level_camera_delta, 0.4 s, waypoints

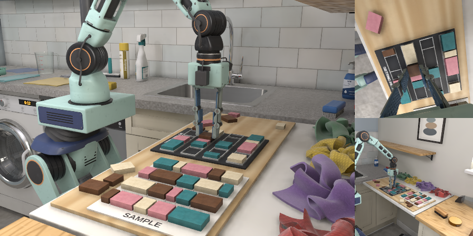R 82 275 894, 0 100 0, 88 0 -47, 35. Base. Camera 325, 0 26 96, 100 0 0

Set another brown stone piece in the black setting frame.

R500509500501501500494 B500500500
